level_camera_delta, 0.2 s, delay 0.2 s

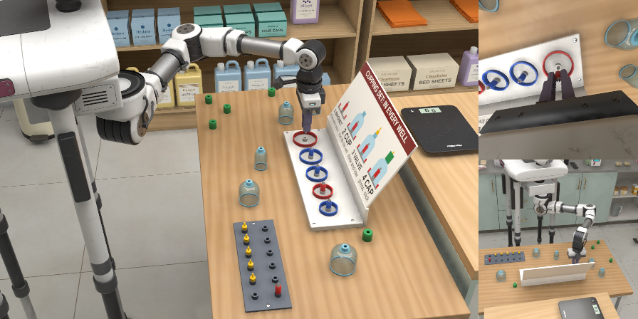R 177 922 1348, 0 100 0, -9 0 100, 12. Base. Camera 991, -1 61 79, 100 2 0

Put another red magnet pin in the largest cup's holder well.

R499517500500500500488
